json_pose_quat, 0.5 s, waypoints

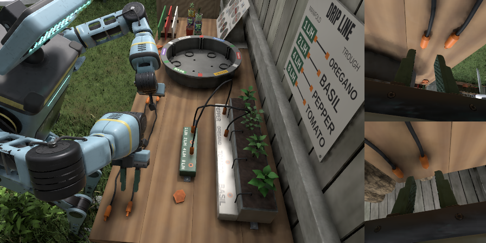R 442 -240 68, -1 -64 -77, 100 -2 0, 30. L 454 241 65, 3 62 -79, -100 4 0, 30. Base. Camera 626 -629 771, -4 71 -71, 100 7 2
{"right": {"position": [0.442, -0.240, 0.068], "rotation": [0.237, 0.671, 0.659, -0.242], "gripper": 0.030}, "left": {"position": [0.454, 0.241, 0.065], "rotation": [0.236, -0.654, 0.682, 0.227], "gripper": 0.030}, "base": [0.000, 0.000, 0.000]}

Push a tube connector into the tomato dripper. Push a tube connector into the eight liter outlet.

{"right": {"position": [0.441, -0.273, 0.019], "rotation": [0.232, 0.674, 0.657, -0.245]}, "left": {"position": [0.455, 0.274, 0.016], "rotation": [0.233, -0.661, 0.677, 0.224]}}
